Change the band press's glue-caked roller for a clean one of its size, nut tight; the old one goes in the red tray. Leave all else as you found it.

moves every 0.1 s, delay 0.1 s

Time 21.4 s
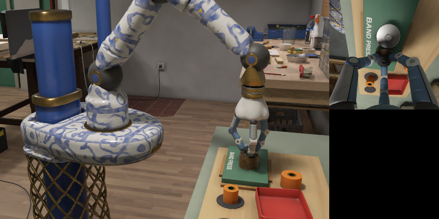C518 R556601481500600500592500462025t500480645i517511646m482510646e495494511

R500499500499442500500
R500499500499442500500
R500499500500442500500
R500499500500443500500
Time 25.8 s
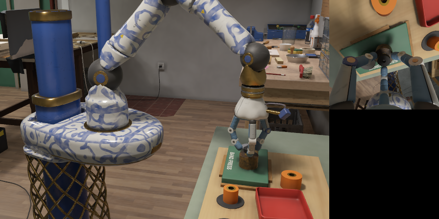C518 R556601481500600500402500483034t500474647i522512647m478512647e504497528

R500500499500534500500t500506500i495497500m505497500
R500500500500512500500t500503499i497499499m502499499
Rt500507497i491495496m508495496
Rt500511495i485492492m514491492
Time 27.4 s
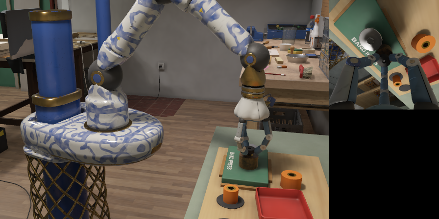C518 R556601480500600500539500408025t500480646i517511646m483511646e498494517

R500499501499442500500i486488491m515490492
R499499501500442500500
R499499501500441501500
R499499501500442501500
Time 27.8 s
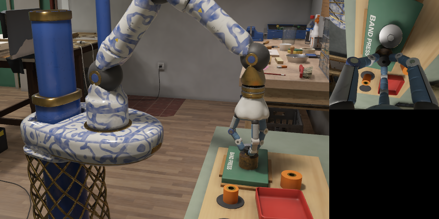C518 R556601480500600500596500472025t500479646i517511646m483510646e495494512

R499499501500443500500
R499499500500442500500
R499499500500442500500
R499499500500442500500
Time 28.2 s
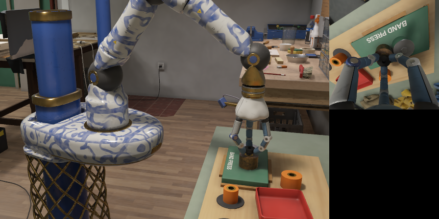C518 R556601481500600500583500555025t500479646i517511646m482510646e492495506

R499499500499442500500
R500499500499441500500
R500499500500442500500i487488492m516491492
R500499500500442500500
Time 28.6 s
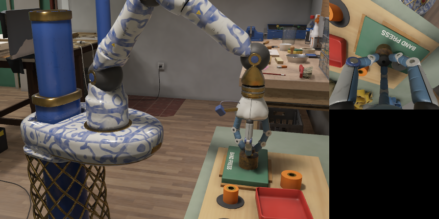C518 R556601481500600500511500599025t500479646i517510646m483510646e489496501

R500499500499442500500
R500499500499443500500
R500499500500447500500
R500499500500467500500
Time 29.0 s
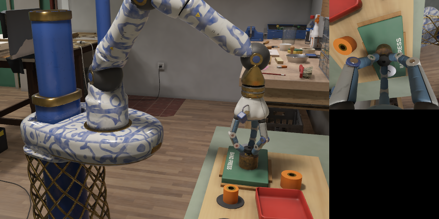C518 R556601481500600500433500574025t500479646i518510646m483510646e487498495

R501499500500488500500
R501499500500498500500
hold
Rt500509496i489491494m510492494
R500498500500503500500t500503499i496497498m504497498
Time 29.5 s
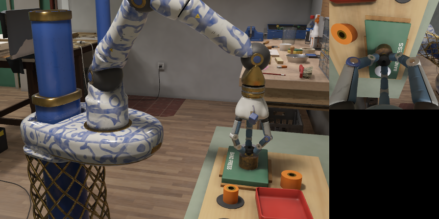C518 R556601481500600500425500566025t500479646i518510646m484510646e486499494

R500498500500508500500t500499500i501500500m499500500
R500499500500519500500t500499500i501501500m499501500
R500500500500531500500t500498500i501501500m498500500
R500500500500543500500t500498500i501501500m498500500
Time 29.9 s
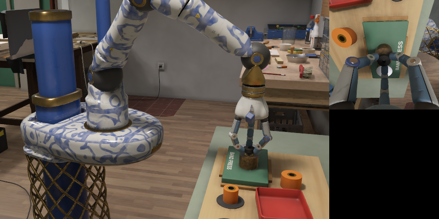C518 R556601481500600500440500580029t500477646i520511647m482513647e487498496

R500500500501552500500t500496500i503502500m497501500
R500500500501556500500
R500500500500556500500t500499500i502502500m497502500
R500499500500556500500t500499500i502501500m497501500
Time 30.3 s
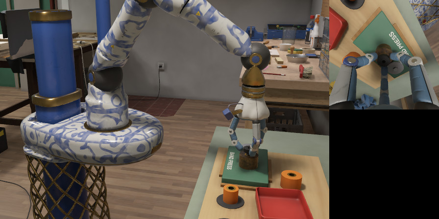C518 R556601480500600500514500599036t500473647i522512647m479513646e490496502

R500499500500556500500i501501500
R500500500500557500500
R500500500500556500500
R499500500501556500500
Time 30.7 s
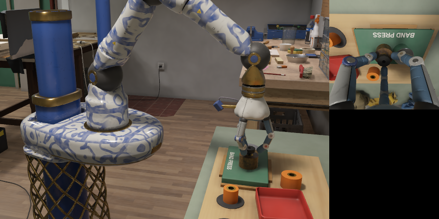C518 R556601481500600500584500554039t500472647i523513647m477514647e493495507

R500500500501556500500
R500500500500556500500
R500499500500556500500
R499499500500556500500
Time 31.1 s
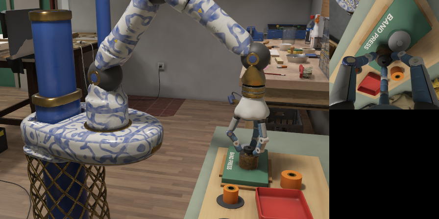C518 R556601481500600500596500472039t500472647i523514647m477514647e495494513

R500500500500556500500
R500500500500556500500
R500500500500556499500
R500500500500556499500
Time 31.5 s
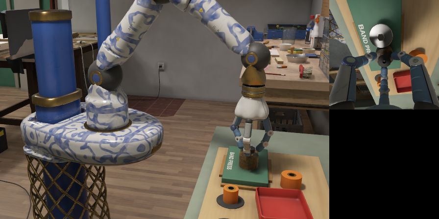C518 R556601481500600500543500410039t500472647i523514647m477514647e498494518

R499500500501557500500
R500500500501556500500e504501508
R500500500500555500500
R499500500500556500500
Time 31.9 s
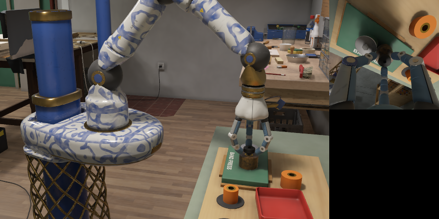C518 R556601481500600500460500408039t500472647i523514647m477514647e501495522

R500500500500556500500
R500499500500557500500
R500499500500557500500t500503500i498499500m502499500
R499500500500557500500t500505500i496497500m504497500
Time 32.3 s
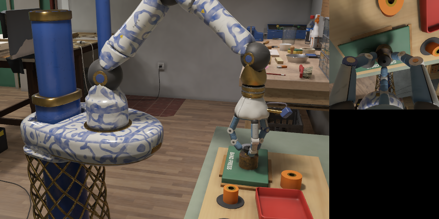C518 R556601481500600500404500471039t500472647i523514647m477514647e504496527

R500500500500551500500t500505500
R500500500500532500500t500505500i496497500m504497500
R500500500500512500500t500501500i495498500m504498500
Rt500503498i496498498m504498498
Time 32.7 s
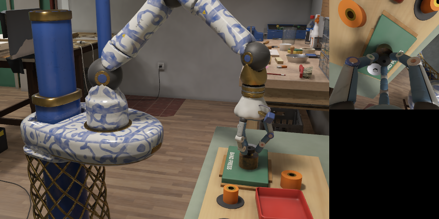C518 R556601481500600500405500530029t500477647i520511647m481511647e506498531

Rt500508496i490495495m509495495
R500500500500495500500t500514494i485492492m514492492
R499499500500476500500i485492492m514492493
R499499500500455500500
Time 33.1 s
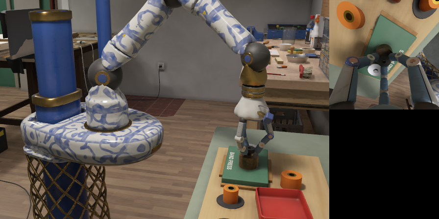C518 R556601481500600500403500524025t500479646i518511646m482509645e505497530

R499499500500445500500t500511495i488491493m513495494
R500499500499443500500t500512495i487490493m515494493
R500499500499443500500
R500499500500444500500
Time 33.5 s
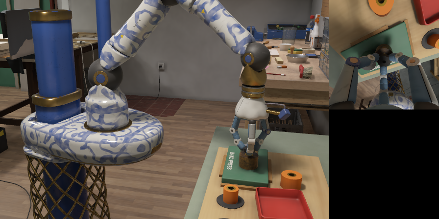C518 R556601481500600499416500446025t500479646i518511646m482509645e502496524

R500499500500444500500i486490492m514494493
R500499500500443500500
R500499501500443500500
R500499500500443500500
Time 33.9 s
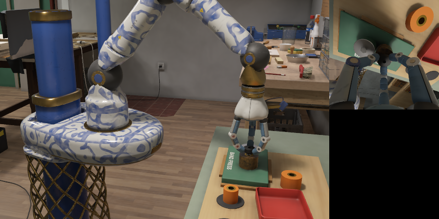C518 R556601481500600500486500401025t500479646i518511646m482509645e499494519

R500499500500444500500
R500499500499443500500
R500499501499444500500
R500499501500444501500
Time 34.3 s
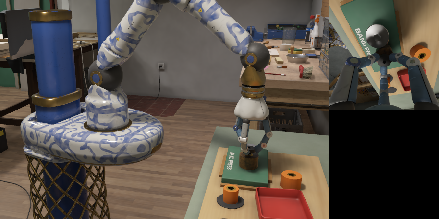C518 R556601480501600499565499424025t500479646i517511646m482509646e496494514

R500499501500443501500i487488492m515494493
R500499501500443500500
R500498501500444500500
R500498501500443500500
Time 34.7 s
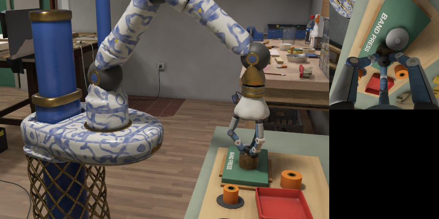C518 R556601480500600500600500499025t500479646i517511646m482509646e493495509

R500498501500443500500
R500498501500444500500
R500498501500444500500
R500497501499443500500
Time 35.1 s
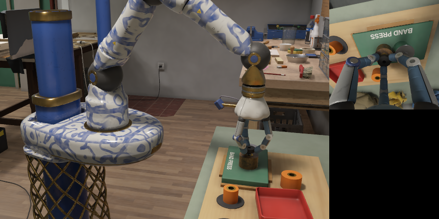C518 R556601480500600500566500575025t500479646i518510646m482509646e491496504

R500497501499443500500m515495493
R499497501500444500500
R499497500500444500500
R500499500500443500500
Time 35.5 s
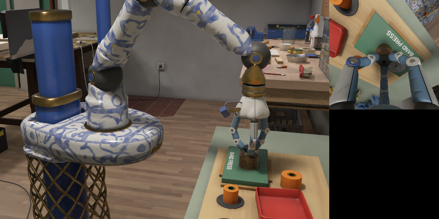C518 R556600481500600500487500599025t500479646i519509646m483510645e488497498

R500500500500444500500
R500500500500447500500
R499500500500463500500
R500500500500482500500
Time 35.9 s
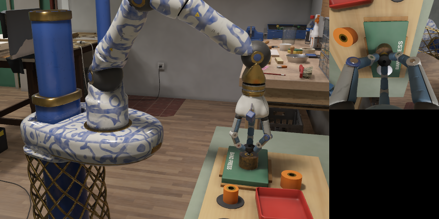C518 R556600480500600500420500560025t500479646i519509646m484510645e485499493

R500500500500494500500m512493494
hold
hold
R500495500
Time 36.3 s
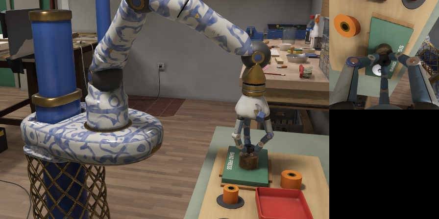C518 R556600480500600500414500552025t500479646i519509646m483510645e485499492

R500491500500502500500i485491492
R499491497500510500500
R497492492500521500500
R496495485500536500500
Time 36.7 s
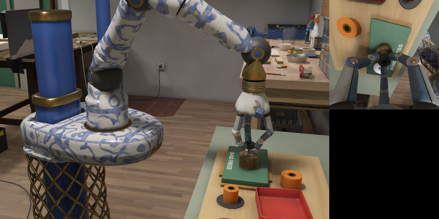C518 R556597480500600500421500561025t500479646i519509646m483510645e484498494

R494498479500548500500
R493501476500554500500
R493503476500552500500
R495511481500540500500i484492492m512493494
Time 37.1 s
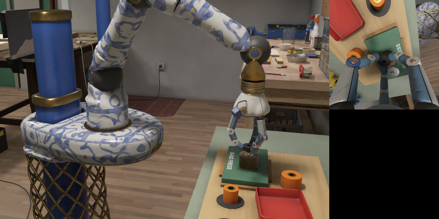C518 R553596471500600500480500598025t500479646i519509646m483510645e485497496

R497521487500527500500
R499528494500514500500
R499529498t500510496i487493494m510495496
R500523500t500511495i485492492m512495495
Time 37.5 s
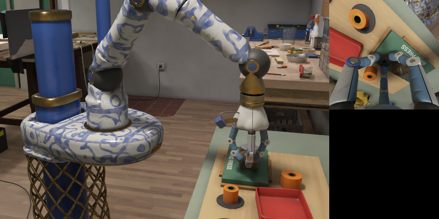C518 R552606466500600500515500599025t500479646i519510646m483509645e489501493

R500515501t500512495i484491492m513494494
R500507501t500508497i489494495m508497497
R500502500500501500500t500506497i492495496m506497497
Rt500502499i497498499m502499499
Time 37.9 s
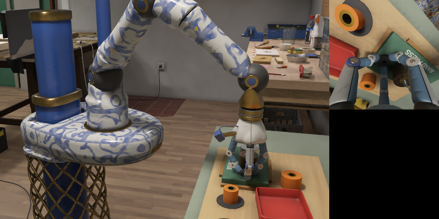C518 R552612466500600500515500599025t500479646i518510646m482510646e490503492

R500500500500501500500t500499500i501500500m500500499
Rt500499500m499500500
R500500500500501500500t500498500i501501500m499501500
Rt500498500i502501500m498501500
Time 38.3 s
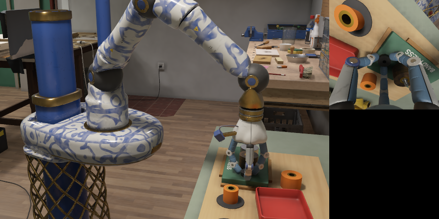C518 R552612466500600500517500599029t500478646i520511646m481510646e490503492

Rt500496500i503502500m496502500
Rt500497500
Ri502502500m497502500
Rt500497500i503502500m497502501
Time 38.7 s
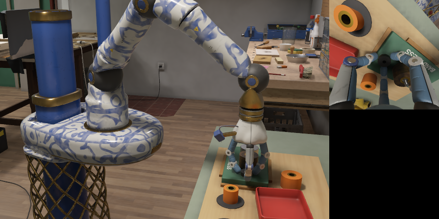C518 R552612466500600500517500598036t500474646i523513646m478512646e490503492

R500495500t500492500i507504500m493505501
R500488500t500487500i511507500m489507500
R499479500t500488500i510506500m490507500
R500473501
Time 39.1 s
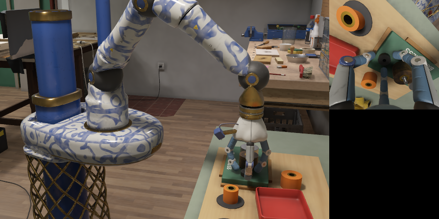C518 R552608466500600500517500598055t500464646i531518647m470517646e489501493

R502477506
R504486513
R506494524500499500500
R509498531
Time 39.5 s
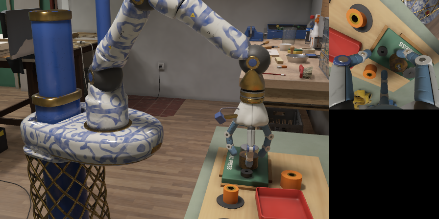C518 R553600470500600500517500599066t500459646i535520646m465520646e488497498

R508502528500499500500
R505506519
R502513509
R501517503t500502500i498499500m502498500
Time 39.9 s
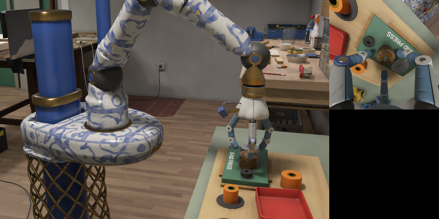C518 R556602480500600499516500599066t500459646i535520646m465521646e490497500

R501514500t500508500i493496500m507496500
R500508500t500511500i490494500m510494500
R499503500t500502500i497498500m503498500
Rt500509498i487493496m513493496
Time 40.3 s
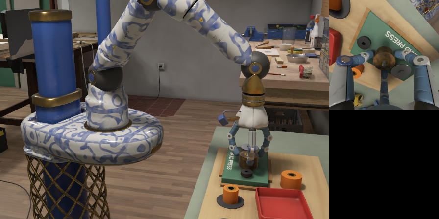C518 R556607480500600500516500599050t500467646i529517647m472516646e492499499

Rt500518494i477487490m522487490
Rt500524491i471483485m528484485
R500499500
R500495500
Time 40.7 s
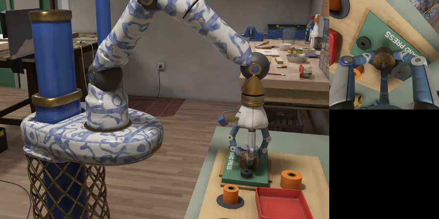C518 R556607480500600500516500599045t500469646i526515646m474515645e492499499

R500489500
R500478500m526485486
R500469500
R500470499
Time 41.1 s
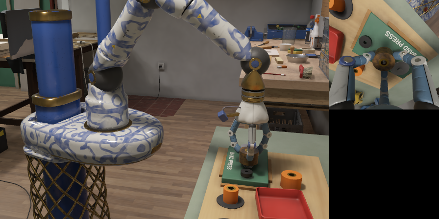C518 R556600480500600500516500599045t500469646i526515646m474515645e489495501

R500477495
R503487481
R507495466
R510499451
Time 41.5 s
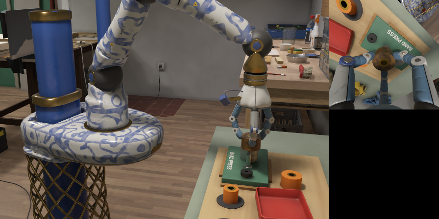C518 R557592475500600500516500599045t500469646i526515646m474515645e488496499

R512500441
R512501438
R512503438
R510511445
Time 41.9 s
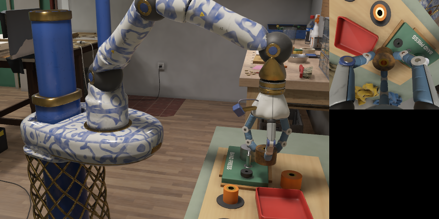C518 R562592450500600501516499599045t500469646i526515646m474515645e495511487

R508519455
R506521473
R503519488
R501511496
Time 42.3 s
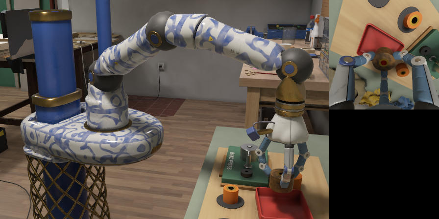C518 R564600433500600501516499599045t500469646i526515646m474515645e500524480

R501503499
hold
R500500501
hold
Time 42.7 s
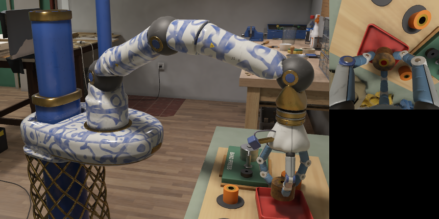C518 R565602433500600500516500599045t500469646i526515646m474515645e500524480

hold
R500504500
R500511500
R500517500
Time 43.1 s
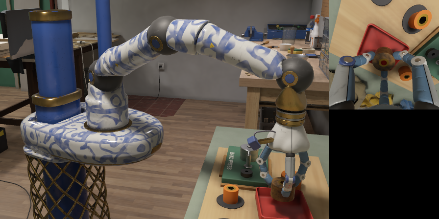C518 R564604433500600500516500599045t500469646i526515646m474515645e500525480

R500520501
R500516500
R500511500
R500506500
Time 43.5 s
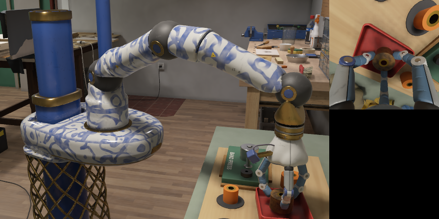C518 R565611433500600500516500599045t500469646i526515646m474515645e501528479

Rt500517493i479487490m520489491
Rt500506499i493495498m507496498
R499500500500501500500t500499500i501500500m499500500
Rt500499500i501500500m499500500
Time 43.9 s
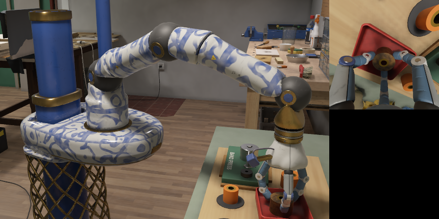C518 R565612433500600500516500599047t500468646i527516646m474515646e501528479

R500500500500501500500t500498500i501501500m499500500
Rt500498500i501501500m499501500
Rt500496500i503502500m497502500
Rt500497500
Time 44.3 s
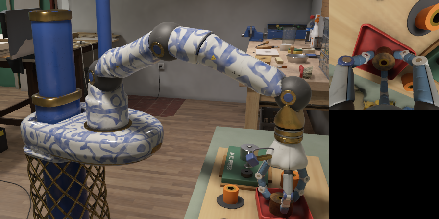C518 R565612433500600500517500598051t500465646i529517646m472516646e501528479

Ri503501500m497502500
R500499500t500498500i503501500m497502500
R500494500t500496500i505502500m495503500
R500488500t500496500m495503500
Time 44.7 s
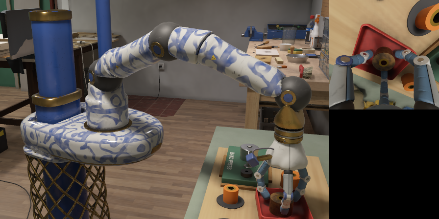C518 R565612433500600500517500598059t500462646i532519646m468519646e501527479

R500480501500501500500i503502500
R501476504
R506481513500503500500
R512492524500505500500
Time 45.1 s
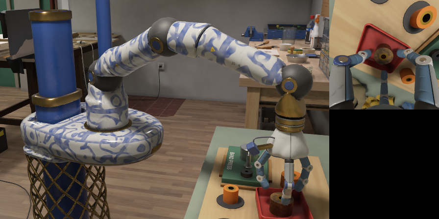C518 R565604434500600500519500598067t500459646i536521646m464521646e500523481

R519498536500506500500
R524500545501506500500
R524500548501506500500
R522500544500506500500
